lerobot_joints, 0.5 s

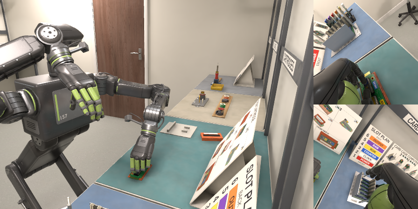R joints 123 48 -77 117 -88 100 -112, 401 -169 307, 0 0 -100, 100 0 0, 96, tips 15 -12 123, 21 106 124, 4 106 125, -13 107 122, -28 104 102. L joints 80 33 -85 101 90 -56 -12, 450 10 17, -2 1 -100, -22 98 1, 4, tips 17 -33 106, 18 -59 107, 6 -43 75, -10 -40 66, -22 -39 60. Torso joints 320. Base. Camera 908 -569 538, -52 79 -33, 84 55 1
{"right_j1.pos": 123.1, "right_j2.pos": 48.3, "right_j3.pos": -76.7, "right_j4.pos": 116.5, "right_j5.pos": -87.7, "right_j6.pos": 100.4, "right_j7.pos": -111.9, "right_grip.pos": 100, "right_thumb_x.pos": 14.9, "right_thumb_y.pos": -12.0, "right_thumb_z.pos": 123.1, "right_index_x.pos": 21.1, "right_index_y.pos": 105.6, "right_index_z.pos": 124.2, "right_middle_x.pos": 3.9, "right_middle_y.pos": 106.3, "right_middle_z.pos": 125.3, "right_ring_x.pos": -12.5, "right_ring_y.pos": 106.7, "right_ring_z.pos": 121.6, "right_little_x.pos": -28.2, "right_little_y.pos": 104.4, "right_little_z.pos": 102.2, "left_j1.pos": 79.6, "left_j2.pos": 33.4, "left_j3.pos": -84.5, "left_j4.pos": 101.1, "left_j5.pos": 89.6, "left_j6.pos": -55.7, "left_j7.pos": -12.4, "left_grip.pos": 4, "left_thumb_x.pos": 17.3, "left_thumb_y.pos": -32.5, "left_thumb_z.pos": 106.2, "left_index_x.pos": 18.2, "left_index_y.pos": -59.2, "left_index_z.pos": 107.3, "left_middle_x.pos": 6.4, "left_middle_y.pos": -43.2, "left_middle_z.pos": 74.5, "left_ring_x.pos": -10.2, "left_ring_y.pos": -40.1, "left_ring_z.pos": 66.4, "left_little_x.pos": -21.6, "left_little_y.pos": -39.0, "left_little_z.pos": 59.7, "t1.pos": 319.9, "forward.pos": 0.0, "left.pos": 0.0, "turn_left.pos": 0.0}

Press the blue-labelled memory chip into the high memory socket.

{"right_j1.pos": 122.9, "right_j2.pos": 48.2, "right_j3.pos": -76.8, "right_j4.pos": 116.3, "right_j5.pos": -87.9, "right_j6.pos": 100.3, "right_j7.pos": -112.0, "right_grip.pos": 100, "right_thumb_x.pos": 14.9, "right_thumb_y.pos": -12.0, "right_thumb_z.pos": 123.1, "right_index_x.pos": 21.1, "right_index_y.pos": 105.6, "right_index_z.pos": 124.3, "right_middle_x.pos": 3.9, "right_middle_y.pos": 106.3, "right_middle_z.pos": 125.3, "right_ring_x.pos": -12.6, "right_ring_y.pos": 106.7, "right_ring_z.pos": 121.6, "right_little_x.pos": -28.2, "right_little_y.pos": 104.3, "right_little_z.pos": 102.2, "left_j1.pos": 77.9, "left_j2.pos": 33.1, "left_j3.pos": -85.2, "left_j4.pos": 100.2, "left_j5.pos": 88.3, "left_j6.pos": -54.5, "left_j7.pos": -13.1, "left_grip.pos": 5, "left_thumb_x.pos": 17.3, "left_thumb_y.pos": -33.0, "left_thumb_z.pos": 106.7, "left_index_x.pos": 18.1, "left_index_y.pos": -61.0, "left_index_z.pos": 107.7, "left_middle_x.pos": 6.4, "left_middle_y.pos": -44.2, "left_middle_z.pos": 74.6, "left_ring_x.pos": -10.2, "left_ring_y.pos": -40.1, "left_ring_z.pos": 64.9, "left_little_x.pos": -20.6, "left_little_y.pos": -39.0, "left_little_z.pos": 60.0, "t1.pos": 319.8, "forward.pos": -0.1, "left.pos": 0.0, "turn_left.pos": 0.0}
